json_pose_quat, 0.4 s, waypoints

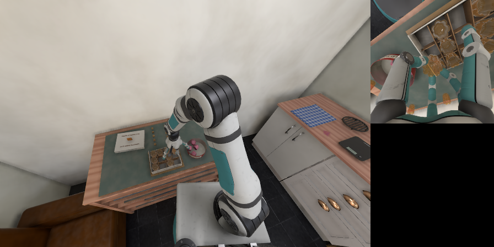R 430 244 123, 1 0 -100, 92 40 1, 36, tips 0 -26 146, 89 -29 145, 15 21 146, -15 21 146, -89 -29 145. Base. Camera 18 186 899, 64 -2 -77, -3 -100 0
{"arm": {"position": [0.430, 0.244, 0.123], "rotation": [0.002, 0.550, 0.835, 0.004], "gripper": 0.036, "thumb": [0.000, -0.026, 0.146], "index": [0.089, -0.029, 0.145], "middle": [0.015, 0.021, 0.146], "ring": [-0.015, 0.021, 0.146], "little": [-0.089, -0.029, 0.145]}, "base": [0.000, 0.000, 0.000]}

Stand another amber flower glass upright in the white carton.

{"arm": {"position": [0.425, 0.245, 0.116], "rotation": [0.001, 0.550, 0.835, 0.002], "gripper": 0.021, "thumb": [0.000, -0.012, 0.139], "index": [0.089, -0.029, 0.146], "middle": [0.007, 0.009, 0.139], "ring": [-0.006, 0.010, 0.140]}}
